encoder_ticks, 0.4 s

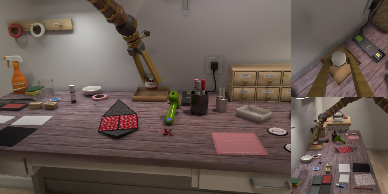R joints -23 45 79 -11 29 19, 1098 433 91, 46 10 -88, 22 -98 0, 63. Camera 347 -629 422, 53 79 -31, 82 -57 -5
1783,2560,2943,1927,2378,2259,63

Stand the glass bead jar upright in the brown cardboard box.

1785,2562,2946,1941,2373,2242,50
